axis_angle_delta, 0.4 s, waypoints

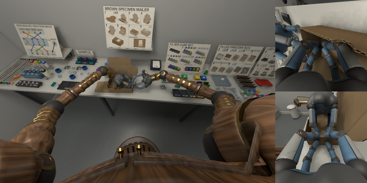R 668 -53 78, 14 90 -42, 65 -41 -64, 41, tips 0 -20 177, 24 5 179, -3 40 185, -25 2 178. L 683 -7 34, -11 -72 -69, -63 59 -51, 16, tips 0 17 179, 20 -3 180, 5 -19 180, -17 0 179. Base. Head -8 56. Camera 108 -11 763, 56 -8 -83, -14 -99 0

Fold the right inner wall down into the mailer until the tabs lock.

right position: 0.0 0.9 0.0; rotation: 0.59 -0.08 0.80 2.2; gripper: 2.2; thumb: 0.0 -0.4 0.2; index: -0.4 -0.3 -0.2; middle: 0.8 -2.3 -0.9; ring: 0.3 -0.7 0.0
left position: -0.3 -0.9 0.0; rotation: 0.07 0.08 0.99 1.1; gripper: 2.0; thumb: 0.0 0.0 0.0; index: 2.5 -0.7 0.7; middle: -0.3 -0.3 0.1; ring: 0.0 0.0 0.0
base: 0.0 0.0 0.0
